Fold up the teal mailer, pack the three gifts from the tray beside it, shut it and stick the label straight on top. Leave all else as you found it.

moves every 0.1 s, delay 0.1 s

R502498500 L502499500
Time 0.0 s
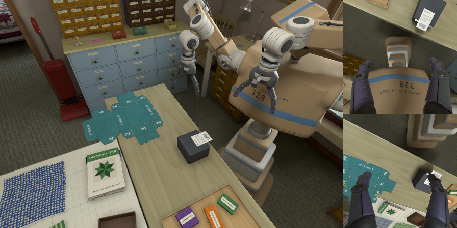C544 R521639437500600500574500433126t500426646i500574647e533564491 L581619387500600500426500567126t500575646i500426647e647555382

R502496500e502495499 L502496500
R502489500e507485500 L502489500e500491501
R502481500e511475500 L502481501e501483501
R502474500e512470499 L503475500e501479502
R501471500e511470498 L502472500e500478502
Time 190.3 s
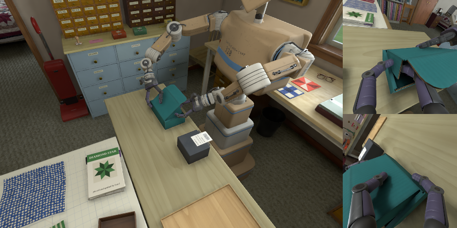C544 R481677452522558421423560523056t500463646i500536647e511611543 L510672432410544502489472595000t500495644i500479645e575594390

Lt500485489
L501499500500500500500
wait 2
Rt500501499
Lt500489493i500512497
Lt500497498i500504499
Lt500501500i500499500
Lt500503500i500496500
Lt500506500i500494500
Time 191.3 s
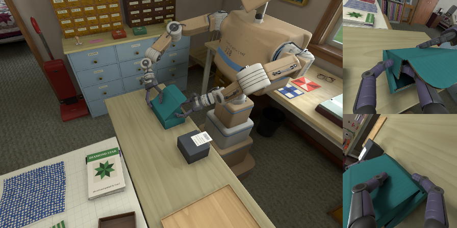C544 R481677452522558421424560523056t500463646i500536647e511611543 L510672432410544502489472595003t500497644i500478646e575594390

Lt500520500i500487501
Lt500529501i500490501
Lt500530500i500497501
L503499500t500522499i500504500
R502501501 L506501498502503498500t500513499i500509500e508504488
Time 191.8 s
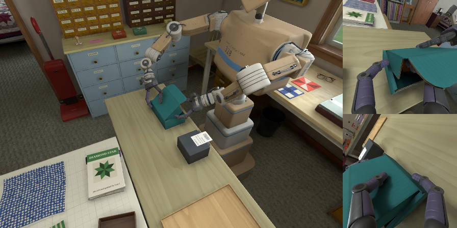C544 R481677452522558421424560523056t500463646i500536647e511611543 L510672432410544502489472595044t500528645i500468647e575594390

R502503501t500501501 L511502498503505496500t500505500i500508500e515507479
L518501501504507495500t500499501e518506476
Rt500503501 L523499504504509494500t500493502e520501477
Rt500504500 L524498497506510494500t500490502e529501469
L522498488509511494500t500490501e539501463
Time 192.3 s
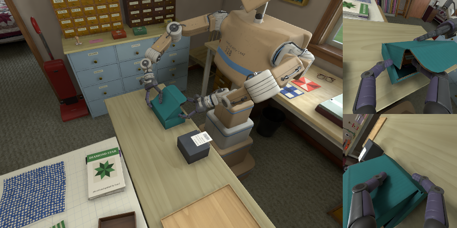C544 R481677453522557421424561523058t500462647i500536647e511612543 L518673433415551515497467594039t500532645i500477647e585596377

Rt500504499 L520498479512511495500e547502462
R503501500t500504499 L517493479511510496500e548502468
Rt500504499 L513478494505504496500e533494482
Rt500504500 L509464511500498496500e513484495
L505458522497496496500e495474506
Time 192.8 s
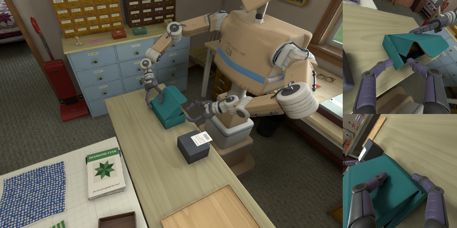C544 R481677452522557421424561523056t500463646i500536647e511612543 L526667427423554533505454588031t500524646i500477647e604594363

L501461526496495496500e478464518
L492472532496495496500
L483485539496495496500
L478493543496495496500
L478496543496495496500
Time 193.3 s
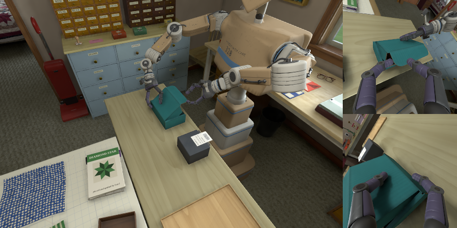C544 R481677452522557421424561523056t500463646i500536647e511612542 L523653443425561524495459591031t500524646i500477647e584575384

Rt500504499 L481499538
L484501533499498499500
L486503530e482502537
L488503527e486504530
L493502517
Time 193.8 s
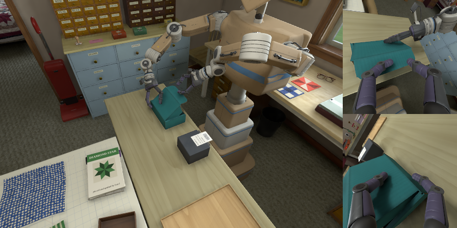C544 R481677452522557421424561523056t500464646i500536647e511612542 L513654461426564518490462592031t500524646i500477647e573572408

hold
hold
hold
L502498499
Rt500502500
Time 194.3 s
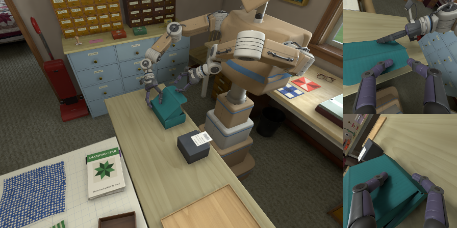C544 R481677452522557421424561523055t500464646i500536647e511612542 L512655464426564519490462592031t500524646i500477647e572573409

L501498499
hold
hold
L502500500
Rt500502500 L505507501500500501500
L507515502500501503500
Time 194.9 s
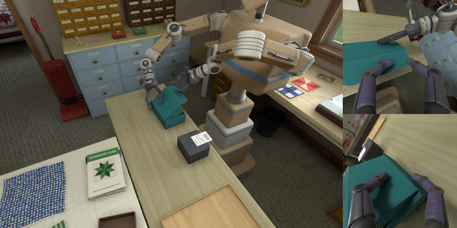C544 R481677452522557421424560523056t500464646i500536647e511612542 L512655464426564519490462592031t500524646i500477647e571574409

R503499500500498501500 L506520502499501505500
R504498500499498502500 L504522501497501506500
R504497501499498503500 L500521499496500506500
R504496501499498503500 L496519497497500506500
Rt500499500 L491517494498500505500
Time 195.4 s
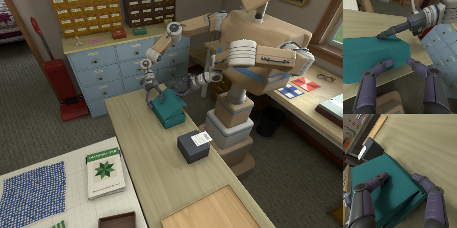C544 R482677453522557421422559520054t500466646i500536647e511611543 L512666464420558517495465594029t500524646i500479646e568585411

Rt500498500 L489513493499500503500i500497501
Ri500497500 L492506495i500495502e500508495
Ri500495500 Le500506495
L499499499i500493503
Ri500493499 Li500492503
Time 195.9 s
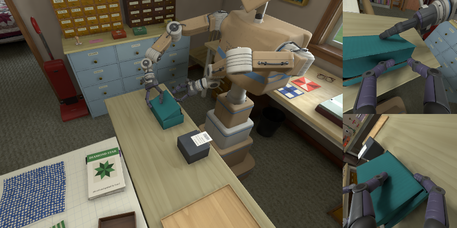C544 R482677453522557421420557519060t500464646i500540647e510611543 L509671462418555516496467594027t500524646i500481645e567589410

Ri500492499 Li500491503
Li500490503
Ri500491499 Li500490503
R504499500 Li500489503
Ri500490499 Li500489503
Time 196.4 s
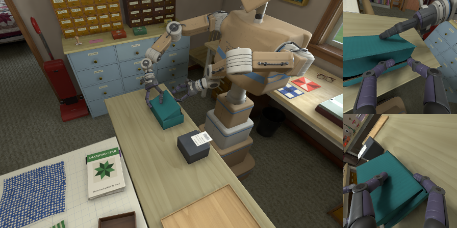C544 R482677453522557421420557519059t500464646i500539647e510611543 L509671462418555516496467594027t500524646i500480646e567589410

R504500500500499500500i500490499 L500500499i500488503
R503502500499497504500i500489499 L500502499
R502503499499495508500 L500505499i500487503e500509495
R502504499499494511500 L499506499e500511494
R502506499500494511500 L501503497e500509493
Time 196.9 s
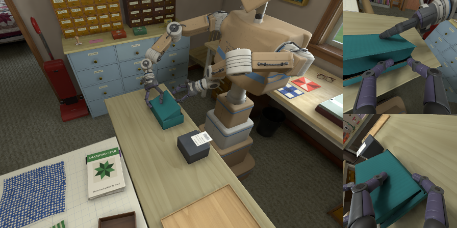C544 R481678453521558421415551514055t500462646i500534646e511611542 L509673463418555516496467594030t500524646i500478647e567592409

R503509500500495508500 L510497495e503502491
R504512501500496506500t500503500i500498500 L518492494
R505512501500497504500t500505500i500500501 L521490493
R504510501500498503500i500502501 L522491492502499500500i500499500
Rt500506500i500502500 L522495484508497500500i500507498e511498474
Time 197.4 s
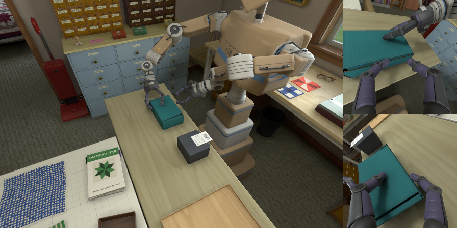C544 R481682452521559422409541507054t500460646i500531646e511614541 L516671460418555516496466594040t500524646i500468649e569592404

Ri500502500 L522499477514495500500i500509498e518504460
Rt500506500i500503500 L522500472517494499500e524511453
L520500471518494499500e529524452
Rt500506499i500503500 L520499470519493500500e539538450
Rt500506499 L521499466520493501500e553548447
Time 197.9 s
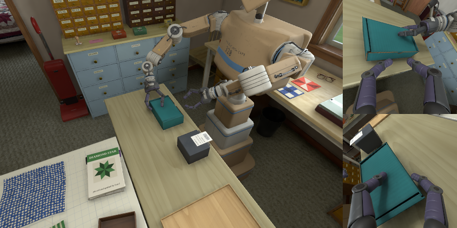C544 R482682452521559422409541507055t500462646i500534647e512614541 L527672447418552522485443581031t500524646i500476647e582601380

L525500461523492502500e571547447
Rt500507499 L527500458524491502500e580536456
L529501458525490501500e582523467
L530502459526491500500e581512478
L530502459526491500500e577503486
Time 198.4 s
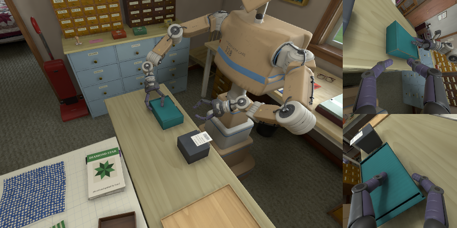C544 R482682452521559422409541507056t500463646i500536647e512614541 L540672426414542528474416547031t500524646i500477647e622617359

L529502459525491500500e568498494
L528503460525491500500e557496500
Rt500506500 L528502459525491500500e550493503
L529502459525491500500
L522501470519493500500
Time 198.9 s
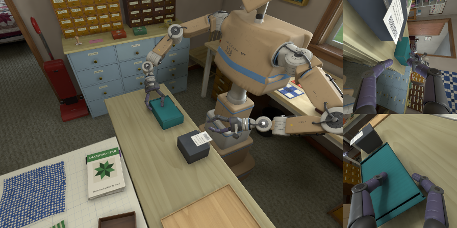C544 R482682452521559422409541507056t500463646i500536647e512614540 L555674403409530529469405500031t500524646i500477647e652614358

L511499486510496500500
hold
hold
hold
hold
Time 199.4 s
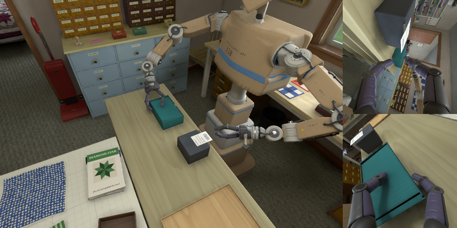C544 R482682452521559422409541507056t500463646i500536647e512614540 L559674397408526528469406485031t500524646i500477647e654613358

hold
L499499503
L499499504
hold
L500499502
hold
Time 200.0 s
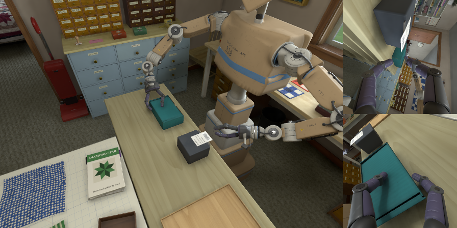C544 R482682452521559422409541507056t500463646i500536647e512614540 L558674398408526529469406485031t500524646i500477647e654614358

hold
R499495502 L491501497t500496500i500505499
R496487503 L482503493
R492476506t500504499 L480503492t500496501i500505500
R490468511t500497500 L484501493t500498500i500504499
R490465514t500495500 L487499495t500491497i500513496
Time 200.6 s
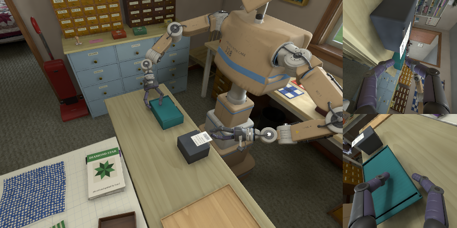C544 R479676454520560422409540507050t500469646i500536647e510608544 L551676395408526529469406485022t500520646i500481646e649616358

R491468513 L488499495t500499500i500501500
R495479509 L492499497i500498501
hold
hold
hold
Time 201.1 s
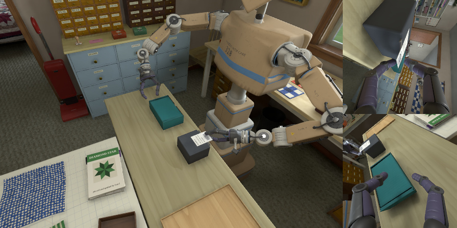C544 R476666458520560422409540507055t500464646i500536647e509602547 L547676393408526529469406485019t500518646i500483646e646616358

R501498501
Lt500495500i500504500
hold
Lt500494500i500505500
Lt500495500i500505500
Lt500495500i500505500
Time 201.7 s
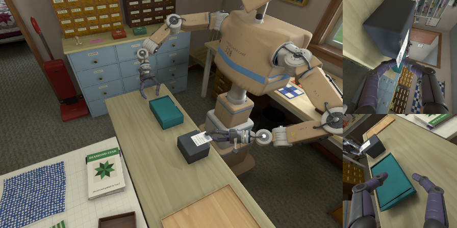C544 R476666458520560422409540507055t500464646i500536647e509602547 L547676393408526528469406485009t500512646i500487646e646616358

Lt500495500i500505500
Lt500495500i500505500
Lt500495500i500505500
Lt500499500i500503500
Lt500496497i500506497
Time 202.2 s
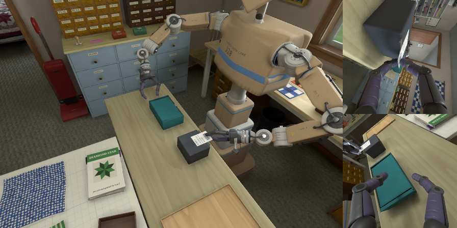C544 R476666458520560422409540507055t500464646i500536647e509602547 L547676392408526528469406485000t500507647i500492647e646616357

Lt500492495i500512494
Lt500488494i500515492
L501499501t500489495
hold
hold
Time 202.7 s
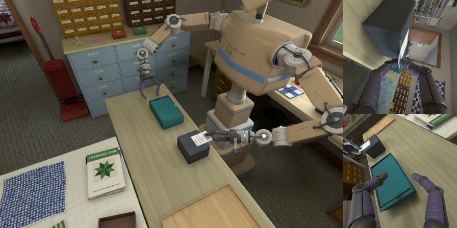C544 R476666458520560422409540507055t500464646i500536647e509602547 L547676393408526528469406485000t500506646i500493646e646616357

R505497501508508493500t500504500i500495500 L502495502
R509495500516516486500 L503490502
R510493499520520483500t500505500i500495500 L504488502
R510494499521520483500t500504500i500495500 L504487503t500492496i500511495
R509495498521520483500t500504500i500495500 L504482508t500495498i500507497
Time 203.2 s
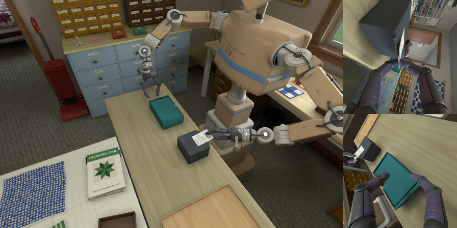C544 R479664457517574435426554541045t500469646i500531647e510593542 L548672393408526528469406485000t500506645i500494646e649614357

R508495498521521483500t500504500i500495500 L503478515500501499500t500496498i500505498
R508496500520520483500t500504500i500495500 L492483525501500498500
R507497500519518484500t500504500i500495500 L478491533502500497500
R505497500512512490500t500504500i500495500 L470496537502500496500
Rt500504500i500495500 L468497537502500495500i500506497e455511499
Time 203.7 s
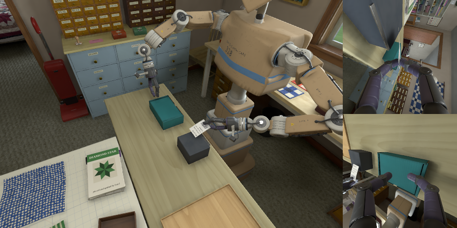C544 R482663456522586455462550578032t500475646i500523647e516591525 L541666406409529529465408483000t500506646i500493646e642615357

Rt500504500i500495500 L469497537502499495500t500494498i500508497
Rt500504500i500495500 L469496538502499495500t500493497i500510496
Rt500504500i500495500 L470497537502499496500t500492496i500511495
Rt500504500i500495500 L469497537502500496500t500491496i500513494
Rt500504500i500495500 L469498536502500495500t500490495i500514493
